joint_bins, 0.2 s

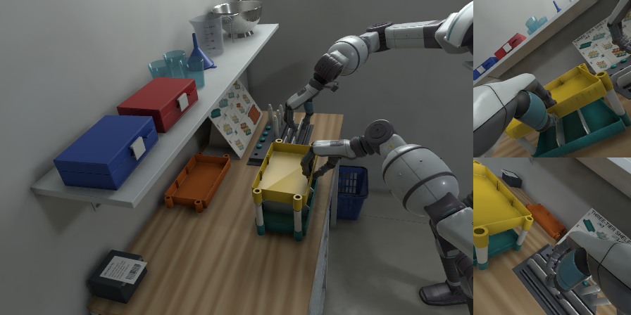R joints 76 69 -57 124 46 -69 55, 658 -310 152, 1 0 -100, 100 0 1, 14, tips 21 41 153, 34 75 154, 9 75 155. L joints 76 42 -69 128 7 -72 65, 671 14 155, 40 -11 -91, -87 25 -41, 0, tips 21 -47 153, 34 -65 155, 9 -66 155. Torso joints 452. Base. Camera 870 963 883, 4 -83 -55, -99 3 -12

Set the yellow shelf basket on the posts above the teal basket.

128 128 128 128 128 128 128 28 128 128 128 128 128 128 128 128 128 128 128 128 128 128 128 128 0 128 128 128 128 128 128 128 128 128 128 128 128 128
